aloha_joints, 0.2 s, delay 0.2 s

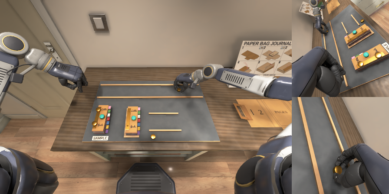R joints 48 88 -114 76 113 -32 -31, 575 -209 913, 0 0 -100, 70 71 0, 16, tips 16 30 125, 24 61 125, 6 61 126, -10 40 63, -21 39 57. L joints 67 74 -65 86 106 -98 -64, 440 293 1068, 0 0 -100, -9 100 0, 0, tips 21 -44 80, 17 -47 124, 6 -44 74, -10 -40 66, -22 -39 59. Torso joints 627. Base. Head 0 54. Camera 107 0 1478, 58 0 -81, 0 -100 0
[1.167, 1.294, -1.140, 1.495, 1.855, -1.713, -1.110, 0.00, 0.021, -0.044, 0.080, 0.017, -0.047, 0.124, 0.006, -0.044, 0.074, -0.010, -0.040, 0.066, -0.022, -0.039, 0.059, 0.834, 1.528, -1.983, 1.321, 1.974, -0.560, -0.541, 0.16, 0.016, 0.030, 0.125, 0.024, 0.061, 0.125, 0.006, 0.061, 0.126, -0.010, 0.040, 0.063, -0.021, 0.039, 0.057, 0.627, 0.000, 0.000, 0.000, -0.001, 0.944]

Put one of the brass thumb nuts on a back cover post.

[1.170, 1.299, -1.145, 1.496, 1.862, -1.709, -1.110, 0.00, 0.022, -0.044, 0.081, 0.017, -0.048, 0.125, 0.006, -0.043, 0.074, -0.010, -0.040, 0.067, -0.022, -0.038, 0.060, 0.851, 1.623, -1.940, 1.371, 2.030, -0.621, -0.535, 0.01, 0.016, 0.042, 0.122, 0.023, 0.055, 0.124, 0.006, 0.054, 0.123, -0.010, 0.040, 0.059, -0.021, 0.040, 0.054, 0.626, 0.000, 0.000, 0.000, -0.001, 0.944]
